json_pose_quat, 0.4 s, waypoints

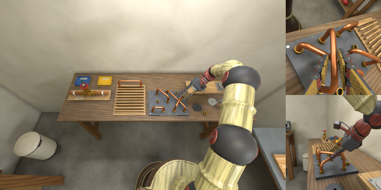R 613 71 961, -47 57 -68, 26 82 51, 22. Camera 49 210 1775, 52 15 -84, 27 -96 0
{"arm": {"position": [0.613, 0.071, 0.961], "rotation": [0.276, -0.056, -0.913, -0.294], "gripper": 0.022}}

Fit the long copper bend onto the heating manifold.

{"arm": {"position": [0.610, 0.064, 0.988], "rotation": [0.275, -0.058, -0.913, -0.294], "gripper": 0.032}}
